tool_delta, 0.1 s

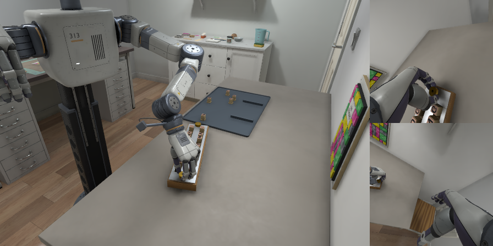R -347 173 447, 0 100 0, 73 0 -69, 96, tips 15 -12 123, 21 106 124, 4 106 125, -13 107 122, -28 104 102. L -5 519 567, 0 100 1, -60 0 80, 20, tips 16 -30 124, 24 -65 125, 6 -65 125, -10 -40 63, -21 -39 57. Base. Camera 1434, 0 50 86, 100 -1 0

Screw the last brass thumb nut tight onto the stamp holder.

R499500500 L501499499500501501504t500503500i500498500m500498500r500500502l500500502 B500500500
